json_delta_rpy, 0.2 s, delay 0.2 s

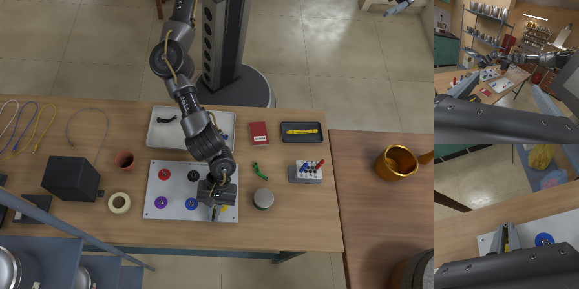R 646 -633 45, 39 -37 -84, -67 -74 2, 8. L 464 68 392, -9 -99 -7, -99 8 13, 110. Camera 802 -780 987, -33 29 -90, 59 81 4

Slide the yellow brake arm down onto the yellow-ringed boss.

{"right": {"position": {"x": -0.2, "y": -0.3, "z": -3.7}, "rotation": {"roll": 0.2, "pitch": 0.0, "yaw": 0.0}, "grip": 0.00}}
